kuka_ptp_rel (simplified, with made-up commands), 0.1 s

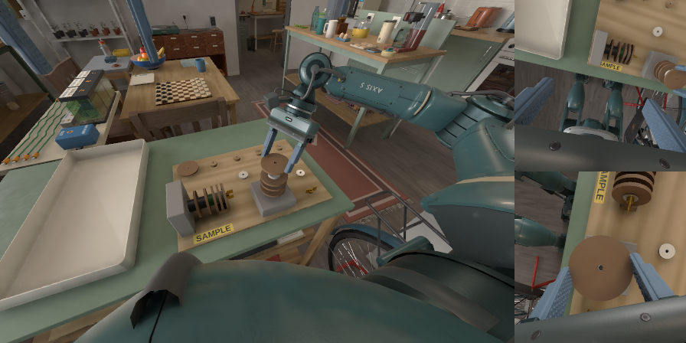R joints 82 61 -74 109 -67 87 -63, 396 -199 174, -17 42 -89, 93 38 0, 69. L joints 144 16 -112 78 -39 98 -125, 412 59 424, 0 0 -100, 0 -100 0, 110. Torso joints 356. Base. Head -22 46. Camera 104 -30 484, 64 -25 -73, -37 -93 0

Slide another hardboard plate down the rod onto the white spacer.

R: PTP_REL {A1 -0.58, A2 -0.03, A3 -0.24, A4 -0.06, A5 -0.48, A6 -0.52, A7 -0.34}
R: GRIP(63.5)
